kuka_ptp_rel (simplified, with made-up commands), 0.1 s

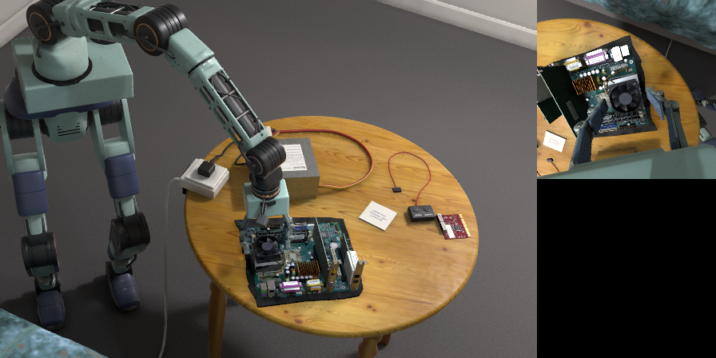R joints -33 64 -2 61 7 52 39, 587 362 85, 2 9 -100, -19 -98 -9, 84. Torso joints 373. Camera 1751 -197 1548, -65 30 -70, 35 93 8

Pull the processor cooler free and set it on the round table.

PTP_REL {A1 -0.03, A2 0.25, A3 0.01, A4 -0.06, A5 0.01, A6 -0.20, A7 0.02}
